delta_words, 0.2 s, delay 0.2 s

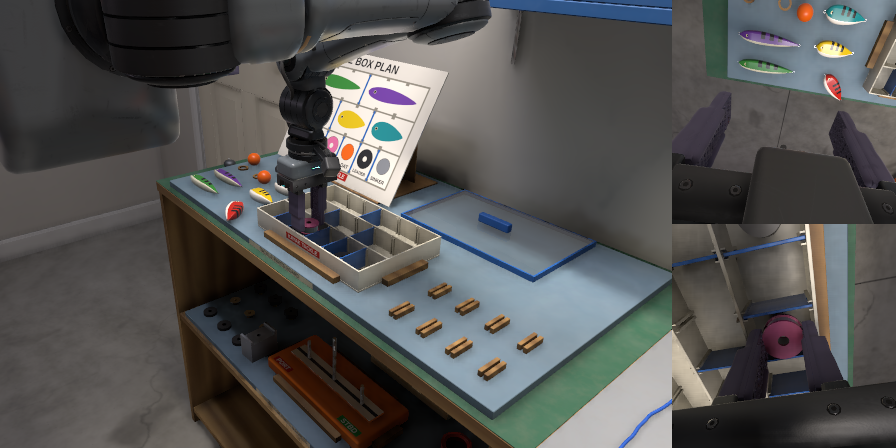R -47 442 898, 0 100 0, -78 0 -63, 33. L -238 221 1165, 0 100 0, 62 0 -78, 94. Base. Camera 510, 0 45 89, 100 -1 0

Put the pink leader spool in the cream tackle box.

R down 27 tipaway 0 open 15 L right 0 B500500500
